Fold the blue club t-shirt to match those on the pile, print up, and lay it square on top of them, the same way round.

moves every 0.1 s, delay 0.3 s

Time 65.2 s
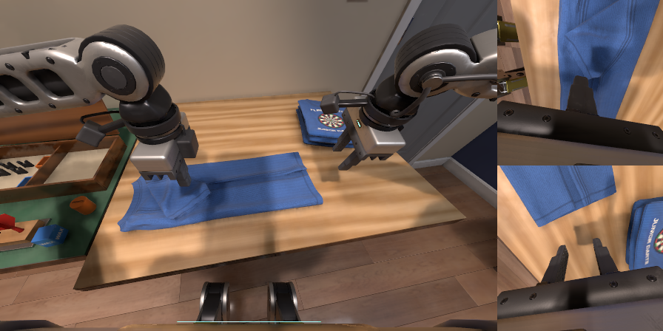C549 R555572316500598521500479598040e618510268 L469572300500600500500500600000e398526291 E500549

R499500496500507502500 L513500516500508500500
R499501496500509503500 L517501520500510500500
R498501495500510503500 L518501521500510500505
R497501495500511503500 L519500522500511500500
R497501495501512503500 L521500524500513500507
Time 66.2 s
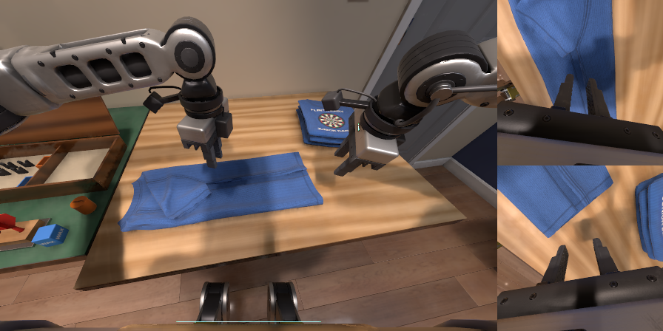C549 R553573312498597522533480592040e619511267 L485573318499600500533500594029e416526302 E500549

R495503495500515504500e499497501 L527502517501516500503
R495504495500516504500e498497502 L527502514500516500500
R495504496500516504500e499498502 L527502512500516500500
R495504496500516504500 L528503511501517499500
R494504496500516504500 L528504510501517499500
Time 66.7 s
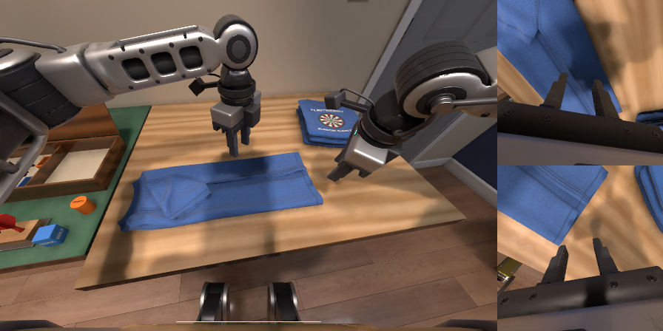C549 R551574310497597524556482581040e618511267 L498573327500600500556500583040e428527306 E500549

R494506496500516505500 L527506508500516500500
R494507496499515505500 L526507508500516500500
R494506496499515504500 L526507508500516500500e527500499
R493506496500515503500 L525507507501515500500e526498498
R493507496500514503500 L524508507501514500500
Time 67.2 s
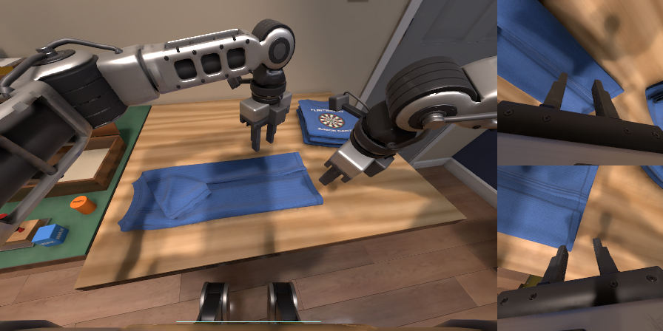C549 R548577307496597525579488560040e617511269 L513576332500600500579501562040e444528308 E500549

R494507497500514504500 L522509506500514500500
R494507498500513504500 L521509505500514499500
R494507498500512503500 L520508505500513499500
R494507498499512503500 L518507504500512500500
R494506499499511503500e494499507 L517507503501511500500
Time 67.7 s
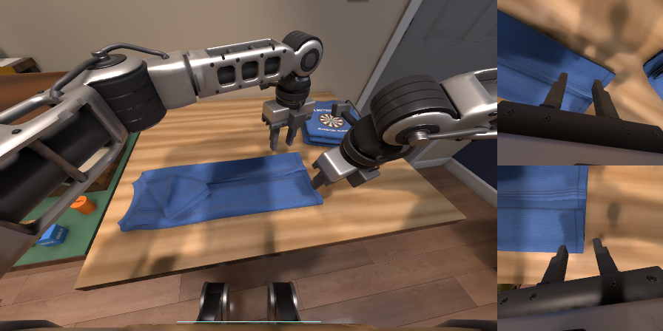C549 R545581306496597525593494537040e615511273 L526580336499600500593501537040e459528306 E500549

R495506499500510503500e494499506 L516507503501510500500
R495505499500508502500 L513507503500508500500
R497503499500505501500 L508504501500505500500
hold
hold
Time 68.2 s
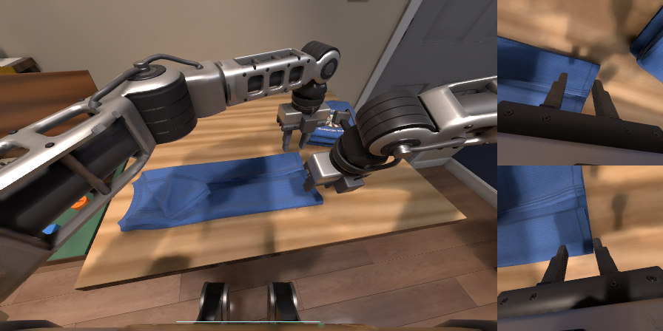C549 R542584305496597526599499517040e612512277 L535584338500600500599500517040e471530303 E500549

hold
R500502500 L500502500
R499505500500500500503 L499505499500500500503
R498508499 L498509499
R498510499 L498511498500500500504
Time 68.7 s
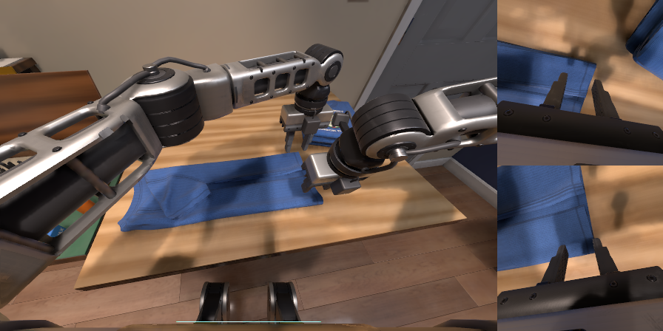C549 R541585305497597526599500514040e611512278 L536585338500600500599500514040e474531302 E500549

R498513499 L498514498
R499514500 L499515499
R500513500 L500514500
R500511500 L500512500
R500509500 L500509500
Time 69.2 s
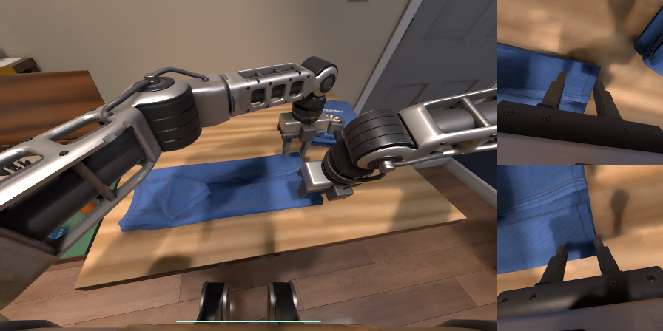C549 R540590304497597526599500514043e610514280 L535590337500600500599500514044e472534303 E500549

R500506500 L500507500
R500503500 L500504500
hold
hold
hold
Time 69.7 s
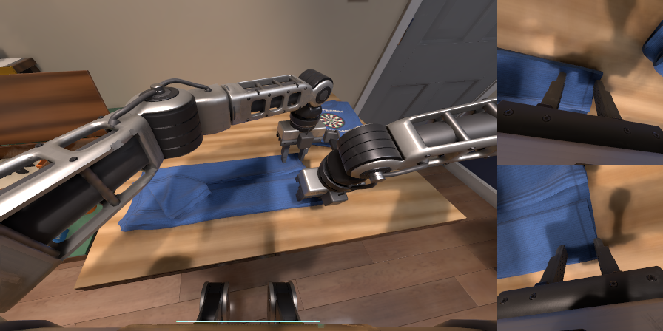C549 R540594305497596526599500514043e610517282 L536595337500600500599500514044e473537302 E500549

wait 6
R500502500500500501496 L500502500500500500496
R500503500 L499502500
R500503500499500500500 L499503500
hold
hold
R500503500500500500496 L499503500499500500496
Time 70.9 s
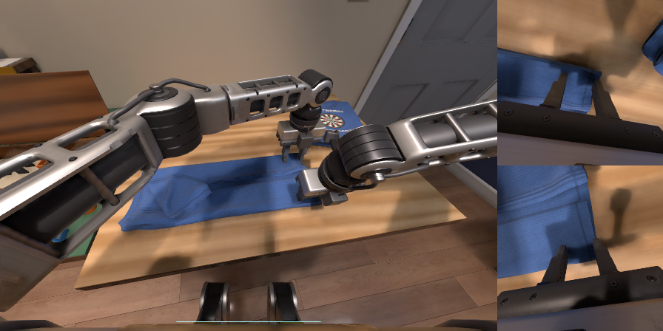C549 R540594305496596526599500514040e610517282 L535595337500600501599500514040e472537303 E500549

hold
R499503500 L498503500500500501497
hold
hold
R500503500499500501496 L499503500499500500497
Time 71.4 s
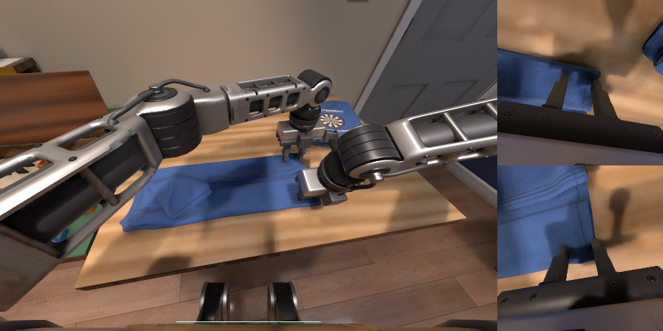C549 R540594305497596526599500514036e609517282 L535595337500600500599500514034e472537303 E500549

hold
R500503500
R499503500500500500495 L498503500500499501497
hold
L498503500500500500497
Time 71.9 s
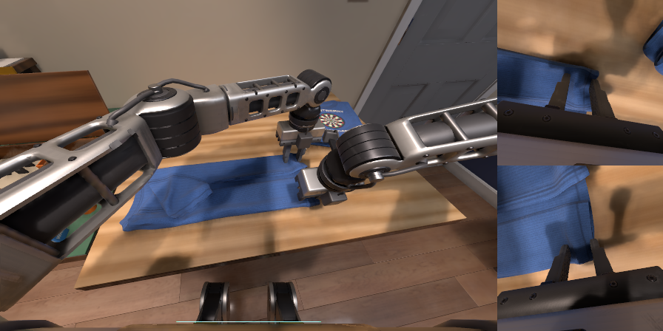C549 R540594305496597526599500514032e609517282 L535595337501600500599499514032e472537303 E500549

R500503500499500500496 L498503500500500500495
R499503500
L499502500499500501500
R500503500500500500496 L499502500499500501496
R499503500 L499503500
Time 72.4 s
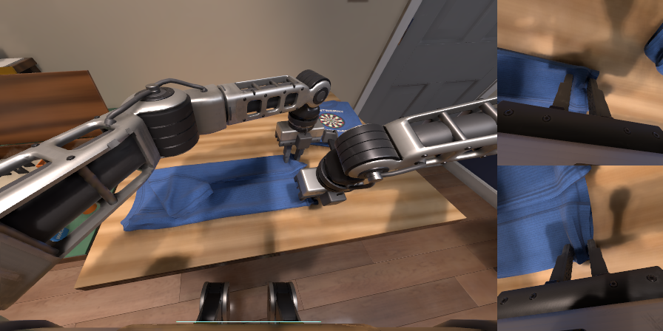C549 R539594305496597526599500514024e609517283 L535595337501600501599499515024e471537303 E500549

L499503500500500500497
hold
L499502500
R500503500499500501495 L499502500500500501497
hold
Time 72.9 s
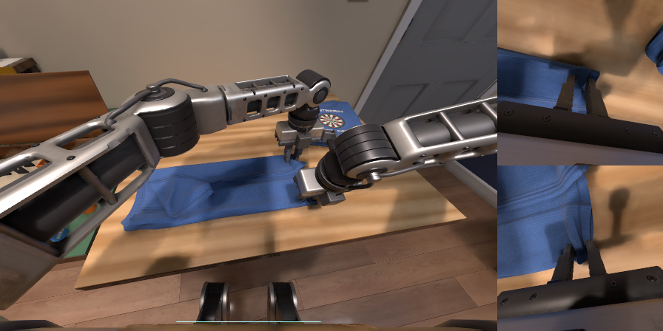C549 R539594305497596526599499514021e608517283 L535595337500600500599499515018e471537303 E500549

R500503499 L499502500
R499503499500500500495 L499502500499500500496
hold
L499503500
R500503500499500500493 L499502500500500500494
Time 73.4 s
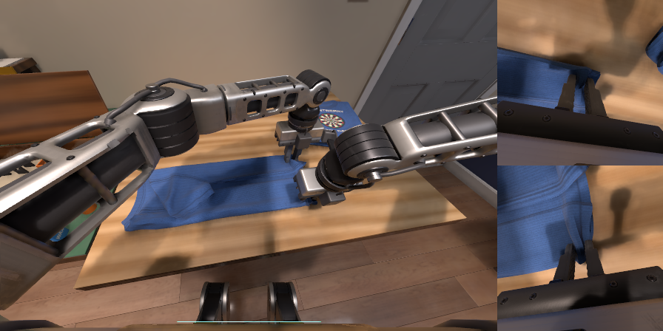C549 R539594305496597526599500514013e609517283 L534595337500600501599500515012e471537303 E500549

R499503500499500500493e497497502 L498502500500500500494
hold
hold
hold
hold
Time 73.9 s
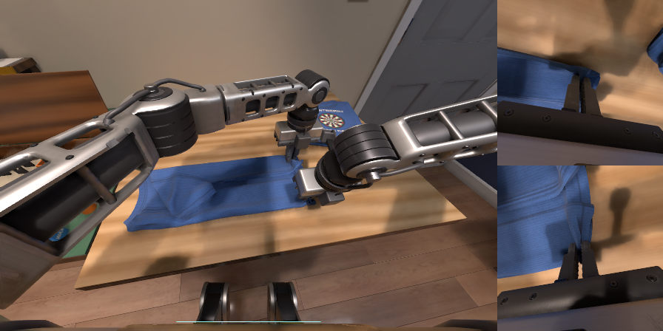C549 R538594305496596526599500515007e608517283 L534595337500600500599500515005e470537303 E500549

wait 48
R500497499 L499497500
R500491499 L500490500
R500486500 L500484500e500488501
R501482500 L501481500
R501478500 L501479500
R501477500 L501477500
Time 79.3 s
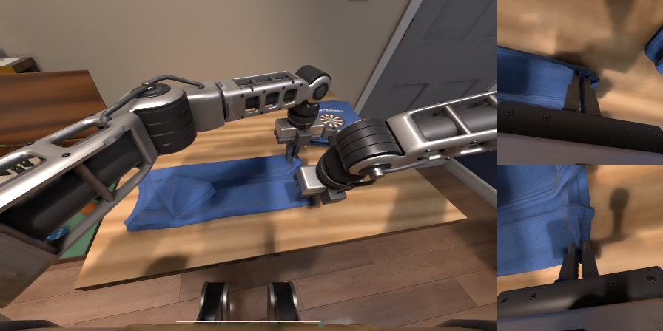C549 R538592304496597525599500514007e608515283 L534592337500600500599500515005e470536303 E500549

R501475500 L501475500
R500474500 L500474500
R500473501 L500473500
R500472501e501486491 L500472500
R500472500e501485491 L500472500
